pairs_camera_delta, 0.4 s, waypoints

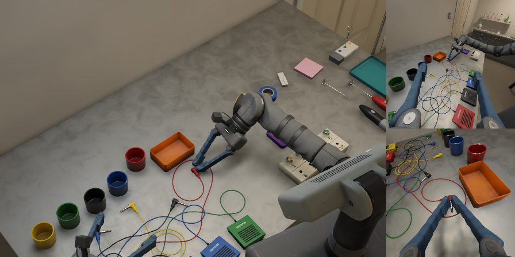R 18 112 1694, -68 71 22, -50 -65 57, 4. L -156 237 1299, 41 -46 79, 90 32 -29, 124. Camera 1364, 1 -66 -75

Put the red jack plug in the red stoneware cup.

R: position x=-34 y=-44 z=-45 rotation rx=-2.2 ry=+3.5 rz=+4.0 grip=-4 | L: position x=+0 y=+0 z=+0
